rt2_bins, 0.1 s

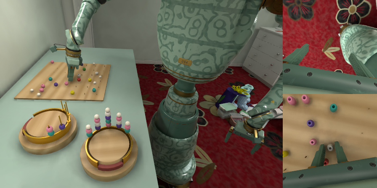R 359 -510 847, 22 -14 -97, -53 -85 1, 27. L 88 354 655, -1 1 -100, 0 -100 -1, 110. Base. Camera 803 160 1282, -72 -39 -57, -53 85 8

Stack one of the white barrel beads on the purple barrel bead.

0 128 128 128 128 128 128 193 128 128 128 128 128 128 0 128 128 128
